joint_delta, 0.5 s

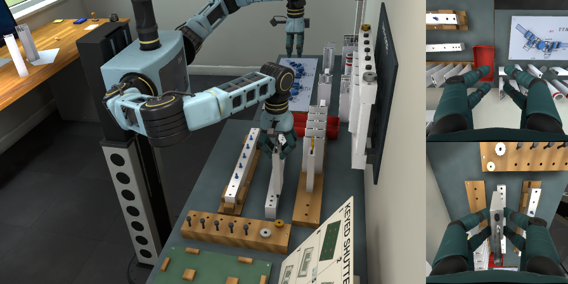R joints 110 44 -104 103 -76 87 56, 469 -163 212, 0 1 -100, -100 -1 0, 12, tips 19 -14 129, 19 14 129, -19 14 129, -19 -14 129. L joints 139 67 -125 99 -71 98 118, 448 365 290, 0 0 -100, -1 100 0, 22, tips 19 19 131, 19 -19 131, -19 -19 131, -19 19 131. Torso joints 655. Base. Camera 616 -1013 834, -30 77 -56, 95 30 -10

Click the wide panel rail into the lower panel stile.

R546631527787529514661488t500533477i500453454m500453454r500547455 L499499500499500499500501t500500500i500499500m500500500r500500500 B500500500
